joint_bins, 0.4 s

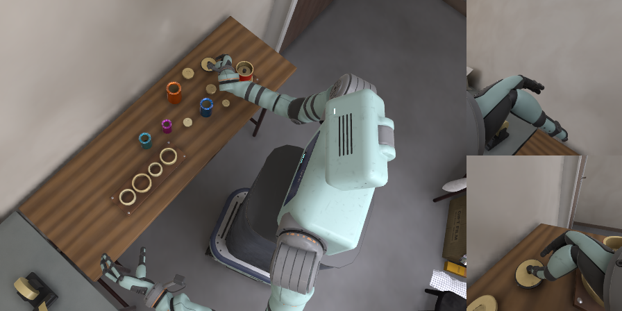R joints 13 11 5 69 -25 -67 153, 493 -450 60, 68 -16 -71, -23 -97 0, 14, tips 13 21 104, 13 58 105, 6 36 62. L joints -17 31 24 126 81 -34 41, 400 369 381, 67 -68 -28, -73 -57 -37, 81, tips 13 10 103, 18 -89 104, 3 -89 105. Torso joints 387. Base. Camera 202 380 1448, 4 -33 -94, -91 -40 10

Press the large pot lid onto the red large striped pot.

152 133 123 69 106 154 156 42 128 128 128 128 128 128 128 128 128 127 128 128 128 129 128 128 255 128 128 128 128 128 128 128 128 128 128 128 128 128
